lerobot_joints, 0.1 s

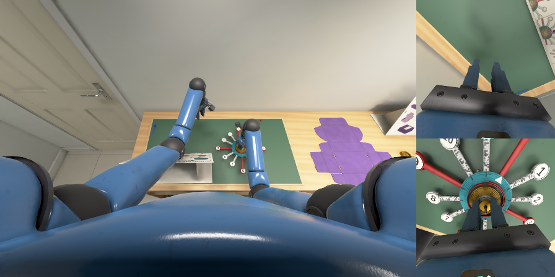R joints -1 5 98 0 -103 139, 468 -213 80, 0 0 -100, 66 -75 0, 23. L joints -17 37 69 0 -106 59, 619 50 191, 0 0 -100, -66 75 0, 28. Torso joints 784. Base. Head 0 62. Camera 95 0 871, 47 0 -88, 0 -100 0
{"right_j1.pos": -0.5, "right_j2.pos": 5.1, "right_j3.pos": 97.5, "right_j4.pos": -0.2, "right_j5.pos": -102.6, "right_j6.pos": 139.3, "right_grip.pos": 25, "left_j1.pos": -17.2, "left_j2.pos": 37.1, "left_j3.pos": 69.3, "left_j4.pos": -0.2, "left_j5.pos": -106.3, "left_j6.pos": 58.6, "left_grip.pos": 30, "t1.pos": 783.8, "forward.pos": 0.0, "left.pos": 0.0, "turn_left.pos": 0.0, "pan.pos": 0.0, "tilt.pos": 61.8}

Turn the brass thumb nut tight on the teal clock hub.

{"right_j1.pos": -0.5, "right_j2.pos": 5.2, "right_j3.pos": 97.4, "right_j4.pos": -0.2, "right_j5.pos": -102.6, "right_j6.pos": 165.3, "right_grip.pos": 0, "left_j1.pos": -17.2, "left_j2.pos": 37.1, "left_j3.pos": 69.2, "left_j4.pos": -0.2, "left_j5.pos": -106.3, "left_j6.pos": 58.6, "left_grip.pos": 30, "t1.pos": 783.8, "forward.pos": 0.0, "left.pos": 0.2, "turn_left.pos": 0.0, "pan.pos": 0.0, "tilt.pos": 61.8}
